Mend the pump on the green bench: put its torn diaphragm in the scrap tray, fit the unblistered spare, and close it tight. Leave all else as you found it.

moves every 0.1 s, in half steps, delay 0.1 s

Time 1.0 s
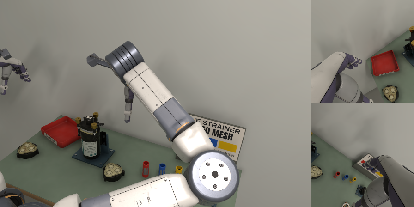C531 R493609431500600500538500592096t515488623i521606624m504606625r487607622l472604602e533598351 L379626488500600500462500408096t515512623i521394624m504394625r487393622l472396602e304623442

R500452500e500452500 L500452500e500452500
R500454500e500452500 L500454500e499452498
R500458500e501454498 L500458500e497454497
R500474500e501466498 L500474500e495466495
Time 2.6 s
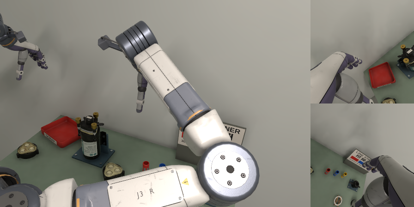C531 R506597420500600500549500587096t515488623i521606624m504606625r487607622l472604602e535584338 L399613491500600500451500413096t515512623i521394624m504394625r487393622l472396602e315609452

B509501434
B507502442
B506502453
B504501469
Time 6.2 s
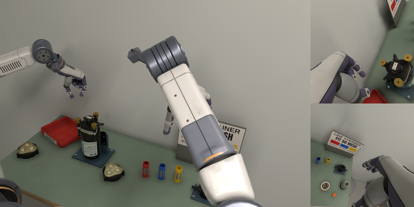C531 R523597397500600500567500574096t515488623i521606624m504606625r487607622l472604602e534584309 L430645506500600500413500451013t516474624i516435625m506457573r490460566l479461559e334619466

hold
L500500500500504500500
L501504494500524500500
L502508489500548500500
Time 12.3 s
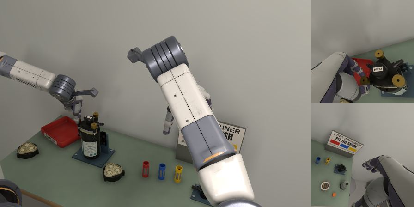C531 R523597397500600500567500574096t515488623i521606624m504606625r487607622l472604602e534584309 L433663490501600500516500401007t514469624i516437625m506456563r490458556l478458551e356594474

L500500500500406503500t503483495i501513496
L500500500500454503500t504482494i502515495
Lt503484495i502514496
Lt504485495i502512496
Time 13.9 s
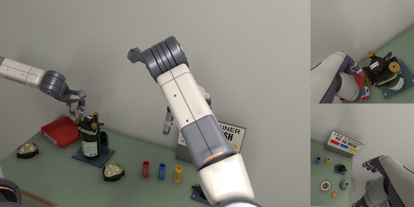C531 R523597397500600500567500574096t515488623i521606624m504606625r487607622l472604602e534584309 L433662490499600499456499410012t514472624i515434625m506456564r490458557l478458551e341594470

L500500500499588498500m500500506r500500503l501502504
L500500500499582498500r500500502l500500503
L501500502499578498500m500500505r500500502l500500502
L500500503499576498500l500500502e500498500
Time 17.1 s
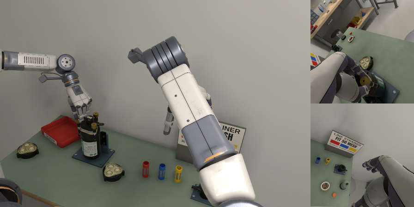C531 R523597397500600500567500574096t515488623i521606624m504606625r487607622l472604602e534584308 L433664490499600500425499566007t514470624i516439625m507456564r490459557l479459551e348598472

L499500498500408497500t503486496i502513496r500498499
L500500500500420500500t503484495i503516494
L500500500501426502500t503483495i503518494e473474487
L499500498501428502500
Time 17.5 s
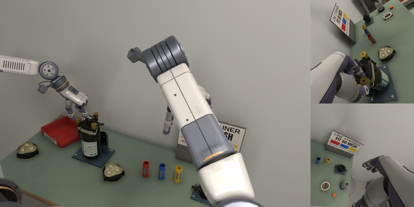C531 R523597397500600500567500574096t515488623i521606624m504606625r487607622l472604602e534584308 L433663490500600499400500505008t515469624i516438625m507455563r490457556l478458551e335594468

L499500498501430502500t504481494i503518493e492494496
L499500498500430500500t504482494i503517493
L499502498501428502500t504485496i502515495
L499500498501420502500
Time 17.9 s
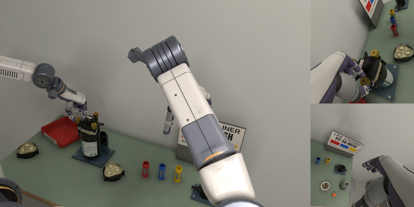C531 R523597398500600500567500574096t515488623i521606624m504606625r487607622l472604602e534584308 L433663490500600499409500459007t514469624i516438625m507455563r490457556l478458551e332592467

L502500499501412502500t505483495i503518494
L502500499501402502500t504485495i503517494e562492522
L500500500501388502500t504487496i502515495
L500500500501374502500t504488496i501514495
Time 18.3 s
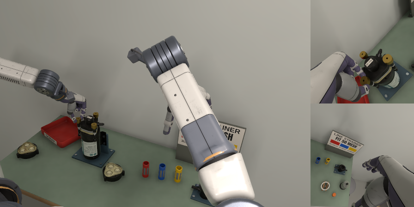C531 R523597397500600500567500574096t515488623i521606624m504606625r487607622l472604602e534584308 L433663490501600499446499416007t515468624i516438625m507455563r490457556l478458551e338592469

L502500499502368503500t504489497i502513496e626494525
L502500499501366504500i502512496
L502500499501368504500t503486495i502515495e620508510
L502500499500392503500t502492498i501508498
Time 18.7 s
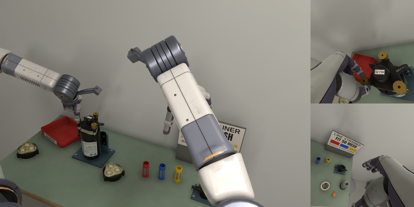C531 R523596397500600500567500574096t515488623i521606624m504606625r487607622l472604602e534584308 L433663491501600500529499404008t516470624i516438625m507455563r490457556l478458551e360591474

L502498499500440503500t500499500i500501500
L502496499500502503500t500502500i500498500
L500494500500568503500t501503500i500498500e457484499
L499494498500610500500
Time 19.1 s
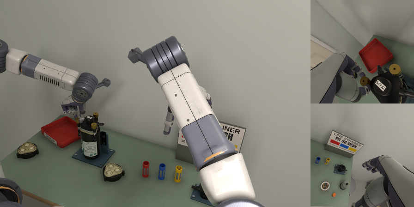C531 R523597397500600500567500574096t515488623i521606624m504606625r487607622l472604602e534584308 L433663491501600500568500426010t515471624i515436626m507455563r490457556l478458551e370593474

L499492498500628500500t500501500e387486490
L499494498500632500500i500499500m500500502r500501502l500502502e381496482
L500494500500634500500
L500496500500626500500i500499500m500500502l500501503
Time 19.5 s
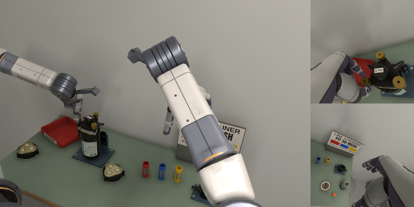C531 R523597397500600500567500574096t515488623i521606624m504606625r487607622l472604602e534584308 L433662490500600499495499400013t516473624i515435625m507455563r490457556l478459551e352590473

L500496500502608499500m500500502r500500502l501500503e417502474
L498498501500596497500t500501500m500502505r500503504l501501503
L500500500499586498500m500501504r500503504l501502503
L498502501499580498500r500502504l500501503e481500491
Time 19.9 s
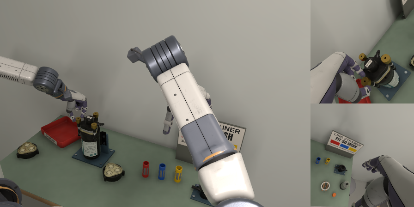C531 R523596397500600500567500574096t515488623i521606624m504606625r487607622l472604602e534584308 L433661490499600500427499432013t516473624i515434626m507456567r490459560l479460555e335591468

L500500503499574498500m500500502l500500502
L500500503500572500500r500500502e501512502
L501500502500574500500m499500502r500500502l500500501
L500500500500576500500m499500502
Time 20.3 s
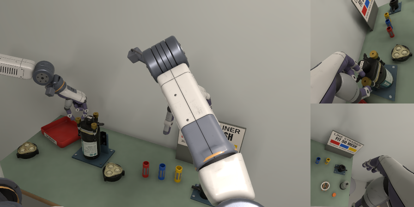C531 R523597397500600500567500574096t515488623i521606624m504606625r487607622l472604602e534584308 L433661490499600500403499477013t515473624i515434626m507457570r490461564l479461558e332592467

L502498499500578497500m500500502r500499501l500499501
L502500499499586498500m500500502r500499501
L500500500500600500500m500500502
L500500500500614500500e588512526
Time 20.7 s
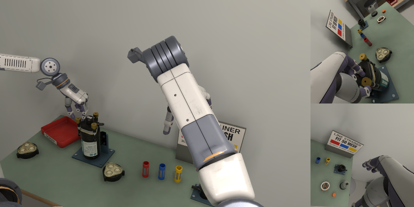C531 R523597397500600500567500574096t515488623i521606624m504606625r487607622l472604602e534584308 L433661490500600500404500529013t515473624i515434626m506457573r490460566l478461559e337596469

L502502499500626500500
L502504499500630500500e624508522
L502506499500632500500
L500506500501632502500e621502504
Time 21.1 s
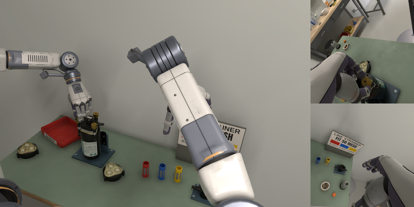C531 R523597397500600500567500574096t515488623i521606624m504606625r487607622l472604602e534584308 L433662490500600500456500590013t515473624i515434626m506457574r490460566l478461559e357599474

L500506500501634502500
L498506501501618502500t500496501i500504500e586490492
L498506501501570502500
L497502502502526503500t500496500
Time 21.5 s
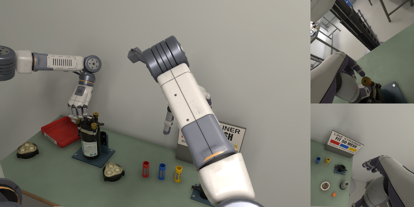C531 R523597397500600500567500574096t515488623i521606624m504606625r487607622l472604602e534584308 L433663490501600499539500592012t516473624i515434626m506457574r490460566l478461559e377599474

Lt500496498i501504498r500500499
Lt500493498i501507498m500500497r500500497l501500497
Lt501494498i501505498
L500500500t502490497i501509497m500500497r500500497
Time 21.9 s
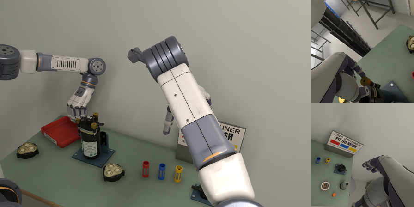C531 R523597397500600500567500574096t515488623i521606624m504606625r487607622l472604602e534584308 L433663490500600500550500587009t515471624i516438625m506457573r490460565l479461559e380598474

L500500500500498500500t502489497i501510497m500500497r500500497l500500498
L500500500500464500500t502488497i501511497m500500497r500500497l500500498
L500500500500416500500t503487496i502512496m500500497r500500497l501499498
L498500501500382500500t502486496i502513496m500500497r500500497l501499498e413506509
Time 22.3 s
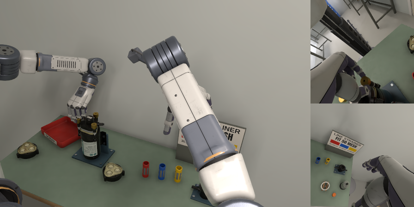C531 R523597397500600500567500574096t515488623i521606624m504606625r487607622l472604602e534584308 L433663490500600500543500590008t515470624i515438625m506457569r490460561l479460555e379599474

L498500501500370500500t502484495i502514495m500500497l500499498
L498500501500366500500t503482494i503517494m500500497r500499498l500500498e376494496
Re501506504 L499500498502368499500t504479493i504519493l500500498
L499500498500370497500t504477492i504521492m500499498r499499499l500499498e375488477
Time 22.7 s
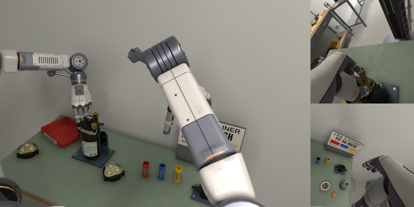C531 R523597397500600500567500574096t515488623i521606624m504606625r487607622l472604602e534583308 L433663490499600500463499593007t514470624i516438625m507457565r491460558l479459553e360600474

L499500498500376497500t505475491i503524490r499499499
L499498498499388498500t506474490i502525489m500499499e414476473
L499500498499404498500m500499499r500499499
L499500498502418499500t507476491i502523490r500499499
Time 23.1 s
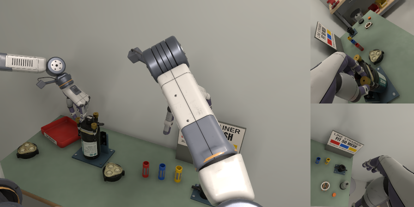C531 R523597397500600500567500574096t515488623i521606624m504606625r487607622l472604602e534584309 L433663491499600500406499535007t514469624i518439625m506456563r490458557l478458551e339597470

L499500498502424499500t506478492i502522491r500499499e473476487
L499500496500426500500t506480493i500520492e477482489
L501500494500428500500
L500500497500428500500t505481494i503518494
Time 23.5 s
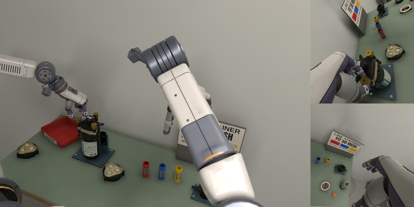C531 R523597397500600500567500574096t515488623i521606624m504606625r487607622l472604602e534584309 L433663491499600500402499482007t516469624i515438625m507455562r490457556l478458551e333592467

L500500497500426500500t504484495i503516495
L500500497502420499500t503485495i502515495
L502500496503412500500t502488496i502514495
L503500498501402502500t502489497i502513496
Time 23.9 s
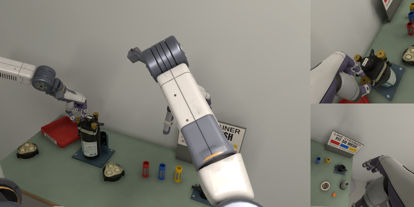C531 R523597398500600500567500574096t515488623i521606624m504606625r487607622l472604602e534584309 L432663491500600499423499437007t517468624i515438625m507455562r490457556l478458551e334592467

L503500498501386502500t501488496i502515495
L503500498501376502500t502484495i503517494e610494529
L503500498501370502500
L503500500501368502500t502483495i503518494e628496517
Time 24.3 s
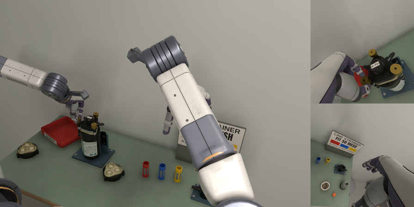C531 R523596397500600500567500574096t515488623i521606624m504606625r487607622l472604602e534584309 L432663491501600499485499401007t517469624i515438625m507455562r490457556l478458551e348592472

L503500500501368502500t502482494i503519493
L502498499500392503500t501490497i502510497
L502498499500440503500t500498500i500501500
L503496500500502503500t501502500i500498500
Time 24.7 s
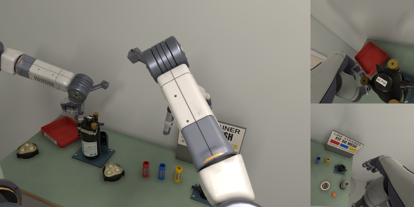C531 R523597397500600500567500574096t515488623i521606624m504606625r487607622l472604602e534584309 L432663490501600500564499423008t516469624i515438625m507455562r490457556l478458551e369593474

L503494500500568500500t501502500i500498500e457484499
L500492500500612500500
L499492498500630500500
L499494498500630500500i500499500m500501502r500501501l500501501e381496482
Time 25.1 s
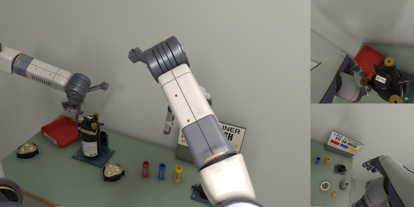C531 R523597397500600500567500574096t515488623i521606624m504606625r487607622l472604602e534584309 L433662491500600500538500407011t517472624i515436625m507455562r490457556l478458551e362592474

L499496498500632500500m500501503r500501502
L499496498500626500500t500501500m500501504r500500503l500500502
L499498498500610497500t499501500i500499500m500500502r500500504l500501503e416500472
L500498500500596497500t498501500m500502504r500501502l501502506
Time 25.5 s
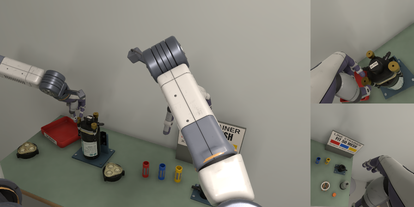C531 R523597397500600500567500574096t515488623i521606624m504606625r487607622l472604602e534584309 L433662490499600499453499412012t517472624i515434625m507456565r490458558l478459552e340592470

L500500500499586498500m500502504r500503504l501501505
L501500502499580498500m500502504r500502504l500500503
L501500502499576498500m500500502l500500502
L500500503500574500500m500500502r500500502e507498503
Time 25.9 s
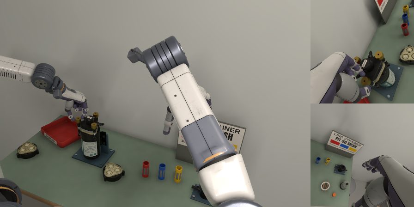C531 R523597397500600500567500574096t515488623i521606624m504606625r487607622l472604602e534584309 L433661490499600499411499454012t515473624i516433625m507458570r490461563l479461558e332592467

L498500501500574500500
L500498500500576497500m500499502r500499501l501500501
L502500499499578498500r500499501
L502500499500586500500r500499501e548514519
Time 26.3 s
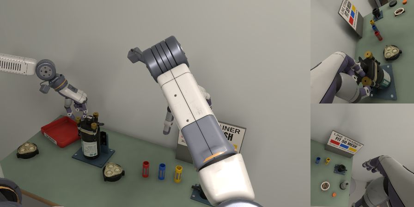C531 R523597397500600500567500574096t515488623i521606624m504606625r487607622l472604602e534584309 L433661490499600500400499502012t515473624i516433625m507458572r490461565l479461559e334593468

L502500499500600500500m500499501
L502500499500614500500m500499501e588514526
L502502499500624500500m499499501
L502504499500630500500e623506520
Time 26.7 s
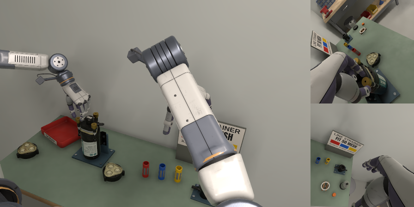C531 R523597397500600500567500574096t515488623i521606624m504606625r487607622l472604602e534584309 L433661490499600500422499562012t515473624i516433625m507457573r490460566l479461560e346596472

L500506500500632500500
L500506500500634500500e623498503
L497508500500632503500
L498506501502616503500t500496500i500504500
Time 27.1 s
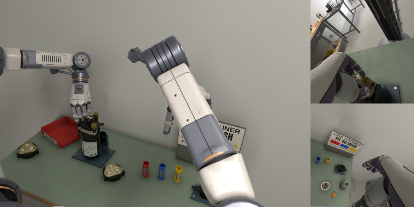C531 R523597397500600500567500574096t515488623i521606624m504606625r487607622l472604602e534584309 L433662490501600500499500600013t515473624i516433625m506457574r490460566l479461560e369598475

L498504501502570503500
L498504501501526502500t500498500i500501500
Lt501489497i501510497m500500499r500500499l500500498
L498502501t502479492i503520492m501500497r500500497
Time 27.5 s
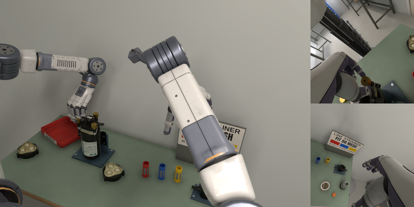C531 R523597397500600500567500574096t515488623i521606624m504606625r487607622l472604602e534584309 L433663490500600500550500587010t515471624i516436625m506457574r490460566l479461560e380598474

Lt503471488i504525488l500500497
Li505525488m500500497r500500497
L500500500501498502500t503471488i503527488m500500497r500500497l501499498
L499500498500464500500t503479493i502519493m500500497r500500497l501499498e482498503
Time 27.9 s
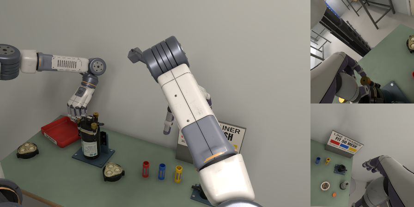C531 R523597397500600500567500574096t515488623i521606624m504606625r487607622l472604602e534584309 L433663490500600500549500587006t515469624i517439624m507457571r490460563l479461557e380598474

L500500500502416499500t502485495i502513496m500500497r500500497l500499498
L500500500502382499500m500500497r500500497l500500498e410500505
L499500498500370500500t503488497i502510497m500500497l500500498
L500500500499370498500t503487496i502511496m500500497r500499498l500499498e383494495
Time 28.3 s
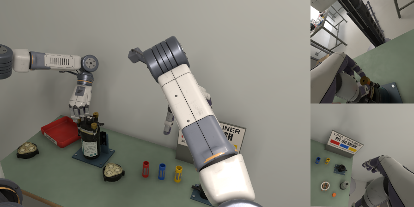C531 R523597397500600500567500574096t515488623i521606624m504606625r487607622l472604602e534584309 L433663490500600501505499600007t514469624i515438625m507456567r491460559l479460554e371598475

L500500500499368498500t503484496i502513496l500499498
L500500500500372500500t503482494i502516494m500499498r499499499
L499500498500376500500t504476492i503521492r499499499l500499499e389486472
L500500500500388497500t505474490i505524490m500499499
